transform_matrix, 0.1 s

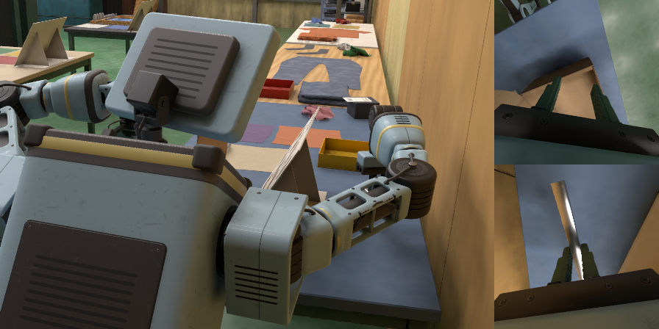R 637 -389 91, 0 -1 -100, -45 89 0, 16. L 387 156 151, 0 0 -100, 50 87 0, 50. Base. Camera -760 -435 662, 90 25 -34, 28 -96 3
right matrix: -0.892 -0.453 -0.001 0.637 -0.453 0.892 -0.005 -0.389 0.004 -0.004 -1.000 0.091; gripper: 0.016
left matrix: -0.867 0.499 -0.002 0.387 0.499 0.867 0.003 0.156 0.003 0.001 -1.000 0.151; gripper: 0.050
base: 0.000 0.000 0.000

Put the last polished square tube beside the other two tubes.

right matrix: -0.892 -0.453 0.000 0.636 -0.453 0.892 -0.006 -0.389 0.003 -0.005 -1.000 0.092; gripper: 0.012
left matrix: -0.867 0.499 0.000 0.386 0.499 0.867 0.003 0.156 0.002 0.002 -1.000 0.151
base: -0.017 0.001 0.000
